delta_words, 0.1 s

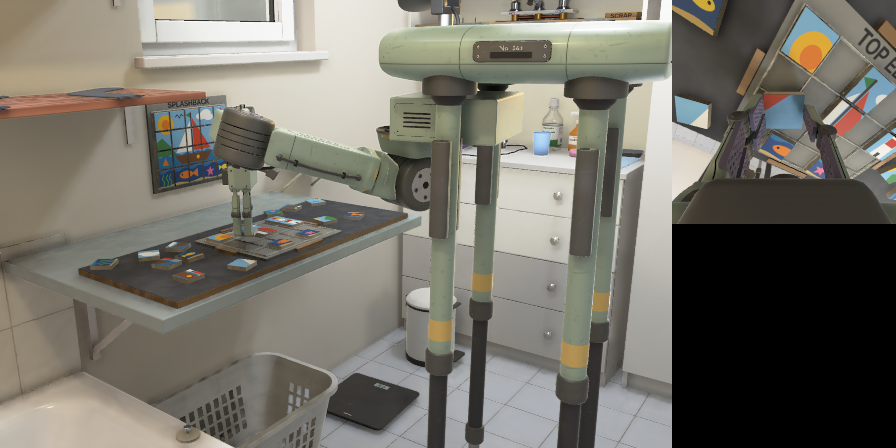R -223 417 1535, 0 100 0, 9 0 100, 46. Base. Camera 490, 0 26 96, 100 2 0

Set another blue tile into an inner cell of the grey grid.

R right 27 away 52 ccw 24 close 8 B500500500
